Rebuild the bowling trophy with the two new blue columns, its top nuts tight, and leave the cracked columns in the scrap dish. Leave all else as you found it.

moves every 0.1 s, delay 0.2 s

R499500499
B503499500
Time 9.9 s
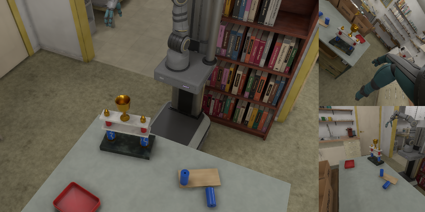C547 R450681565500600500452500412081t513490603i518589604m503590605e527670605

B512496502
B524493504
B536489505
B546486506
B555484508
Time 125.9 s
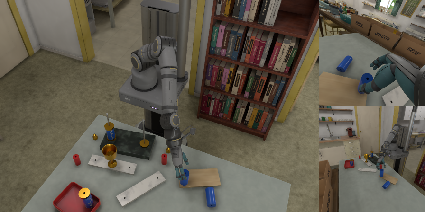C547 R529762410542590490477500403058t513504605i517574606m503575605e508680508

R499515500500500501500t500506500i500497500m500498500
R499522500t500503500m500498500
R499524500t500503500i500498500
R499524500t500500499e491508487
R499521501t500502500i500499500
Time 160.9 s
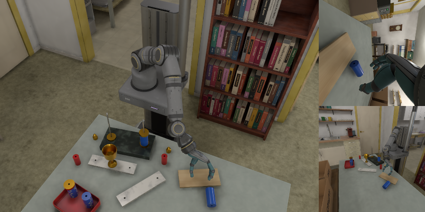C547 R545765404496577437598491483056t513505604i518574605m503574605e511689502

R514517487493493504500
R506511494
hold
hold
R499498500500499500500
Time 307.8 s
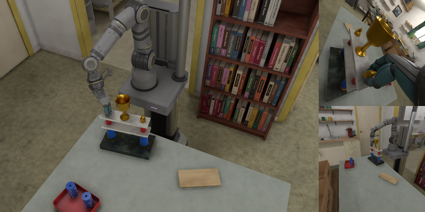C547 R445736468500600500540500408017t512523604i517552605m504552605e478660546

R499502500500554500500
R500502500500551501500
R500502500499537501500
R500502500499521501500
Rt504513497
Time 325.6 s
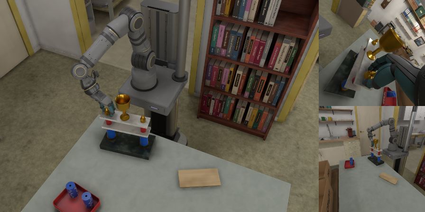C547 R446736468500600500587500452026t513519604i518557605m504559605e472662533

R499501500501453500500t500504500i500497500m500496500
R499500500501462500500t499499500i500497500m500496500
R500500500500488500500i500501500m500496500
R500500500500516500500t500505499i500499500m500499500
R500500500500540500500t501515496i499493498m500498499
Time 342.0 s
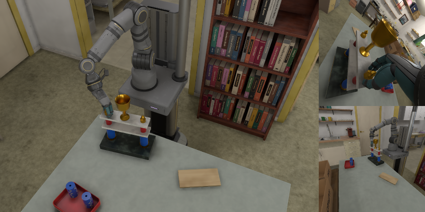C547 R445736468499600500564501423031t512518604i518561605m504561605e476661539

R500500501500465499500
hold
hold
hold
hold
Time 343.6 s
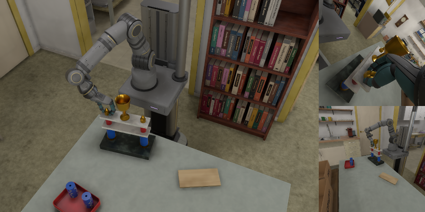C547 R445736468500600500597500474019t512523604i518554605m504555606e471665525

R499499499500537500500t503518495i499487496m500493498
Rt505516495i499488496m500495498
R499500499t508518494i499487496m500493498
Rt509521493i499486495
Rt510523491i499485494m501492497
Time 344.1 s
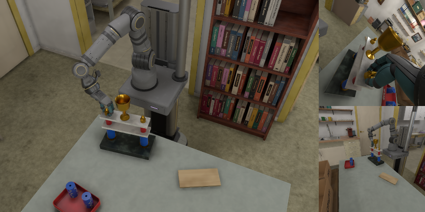C547 R446736468500600500579500439016t508524604i518552605m503554605e474662534

R499500499500502500500t511527488i498482492m501491496
R499500499500512500500t512535482i498477488m501488494
R499499499500521500500t512536481i497476488m500487494
R499499499500519500500t513536481
R498499499500511500500
Rt516536481
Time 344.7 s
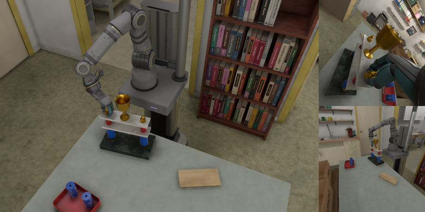C547 R446736468500600500569500427014t506525603i519551605m504553605e475661537

hold
hold
R499499499500502500500t510520493i497488495m500493497
R499499499500504500500t499500500i500499500m500499500
R498499499500505500500t500499500i500501500m500501500
R498499499500505501500t501499500i500502500m500501500
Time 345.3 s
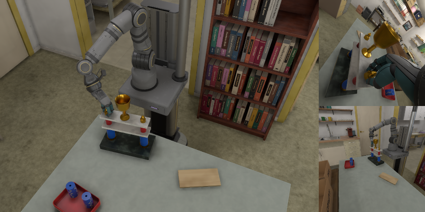C547 R446736468500600500564500423015t505525603i520551605m503554605e476661539

R498500499500510500500t502499500i500502500m500502500
R499500500500514500500t501498500i500502500m500502500
R500500500500513500500t504492500i499507500m500507500
Rt506493501i498509500
Rt506496501i497507500m500503500
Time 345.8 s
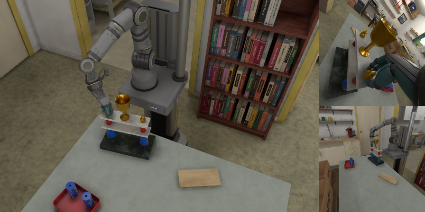C547 R445736468500600500552500415021t505522603i521554605m503557605e477660542

Ri498502500
R499500500
Rt501501500
Rt501501500
hold
hold
R499501500
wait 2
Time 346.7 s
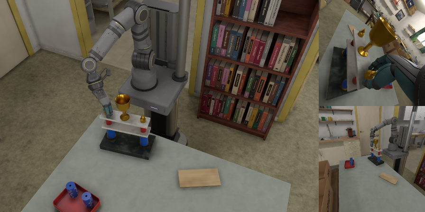C547 R445736468500600500549500413031t512518604i518561605m503561605e477660544

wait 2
R500490500t500497500i500503500m500503500
R500480500t500491500i500509500m500509500
R499467501t500486500i500514500m500514500
R499461504500501500500t500483500i500517500m500517500
R496457514500505500500
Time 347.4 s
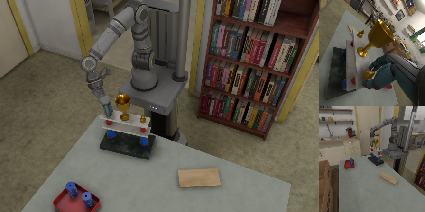C547 R445734468500600500549500413036t512515604i518564605m503564605e478660545

R494456525500508500500
R492454535500511500500
R492452540500512500500
R492451542500512499500
R492452541501512499500
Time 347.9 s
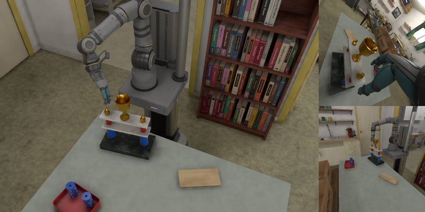C547 R444715476500600500542500409070t512498604i518581605m503581605e481660557

R492457536501511499500
R493465529501509500500
R495481519501506500500
R497494511
hold
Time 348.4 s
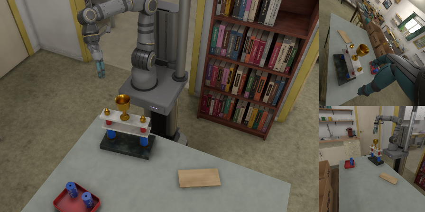C547 R441695493500600500525500403070t512498604i518581605m503581605e488663569

R499502501500500500500
R499501499
hold
hold
hold
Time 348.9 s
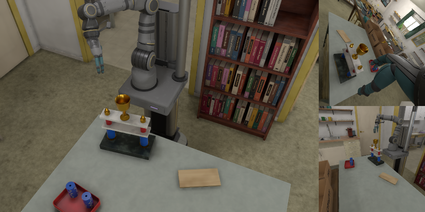C547 R440694496500600500523500403070t512498604i518581605m503581605e489664570

hold
hold
R499500498
hold
hold
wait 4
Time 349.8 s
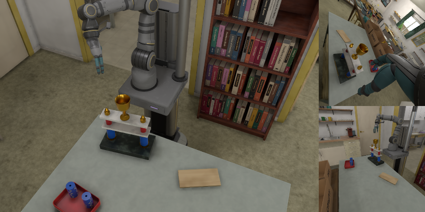C547 R440694495500600500523500403070t512498604i518581605m503581605e489664570

hold
hold
hold
hold
hold
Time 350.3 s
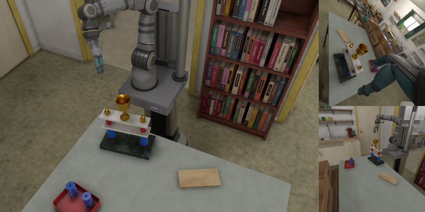C547 R440694495500600500523500403070t512498604i518581605m503581605e489664570

done
